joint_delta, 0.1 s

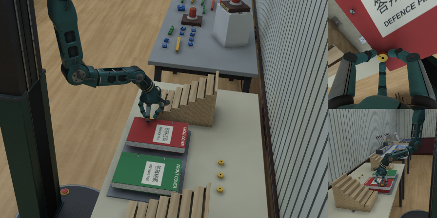R joints -37 -2 83 -7 -42 -169, 363 206 820, 0 0 -100, -86 -50 0, 33, tips 0 -25 152, 22 12 152, -21 12 152. Torso joints 832. Base. Camera 603 -1264 1900, -10 82 -57, 99 16 6

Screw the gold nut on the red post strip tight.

R502500499501501498499t500500500i499500500m500500500 B500500500
